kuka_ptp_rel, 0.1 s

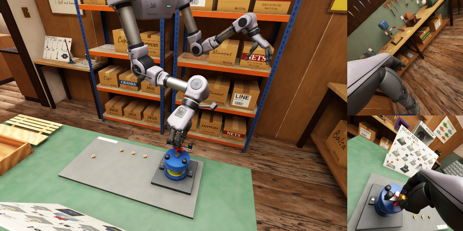R joints 9 -5 78 -46 -92 97, 438 -356 166, 0 -8 -100, -9 -99 8, 12, tips 14 33 124, 22 60 125, 5 60 124, -12 42 56, -27 39 52. L joints 16 13 113 12 -92 5, 531 326 354, 0 0 -100, -100 0 0, 96, tips 15 12 123, 26 -105 124, 5 -106 125, -16 -106 122, -40 -102 103. Torso joints 668. Base. Camera 679 -793 612, -45 71 -55, 83 55 4

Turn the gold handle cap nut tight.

R: PTP_REL {A1 2.70, A2 0.45, A3 -3.48, A4 2.30, A5 -3.94, A6 6.35}
R: GRIP(0.0)
R: SET_thumb({thumb_x -2.0, thumb_y -8.0, thumb_z 3.0})
R: SET_index({index_x 0.0, index_y 3.0, index_z 1.0})
R: SET_middle({middle_x 0.0, middle_y 3.4, middle_z 0.7})
